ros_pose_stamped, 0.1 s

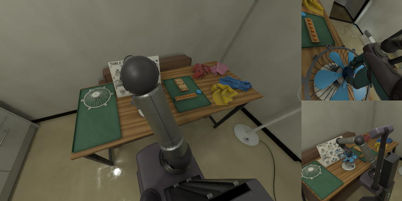R 458 8 185, 0 0 -100, -82 -57 0, 22, tips 16 28 124, 24 65 125, 6 65 125, -10 43 56, -22 42 51. Base. Camera 13 132 707, 59 -18 -79, -30 -95 0
pose: {position: {x: 0.4583, y: 0.0080, z: 0.1845}, orientation: {x: 0.885, y: -0.465, z: -0.001, w: 0.002}}
gripper: {position: 0.0218}
thumb: {thumb_x: 0.0159, thumb_y: 0.0284, thumb_z: 0.1243}
index: {index_x: 0.0244, index_y: 0.0653, index_z: 0.1252}
middle: {middle_x: 0.0059, middle_y: 0.0650, middle_z: 0.1251}
ring: {ring_x: -0.0102, ring_y: 0.0427, ring_z: 0.0556}
little: {little_x: -0.0219, little_y: 0.0418, little_z: 0.0508}
base: {forward: 0.0000, left: 0.0000, turn_left: 0.000}

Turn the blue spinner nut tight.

pose: {position: {x: 0.4586, y: 0.0070, z: 0.1850}, orientation: {x: 0.886, y: -0.464, z: -0.002, w: 0.000}}
gripper: {position: 0.0084}
thumb: {thumb_x: 0.0158, thumb_y: 0.0273, thumb_z: 0.1243}
index: {index_x: 0.0244, index_y: 0.0662, index_z: 0.1252}
middle: {middle_x: 0.0059, middle_y: 0.0659, middle_z: 0.1251}
ring: {ring_x: -0.0105, ring_y: 0.0421, ring_z: 0.0560}
little: {little_x: -0.0215, little_y: 0.0416, little_z: 0.0515}
base: {forward: 0.0000, left: -0.0002, turn_left: 0.000}
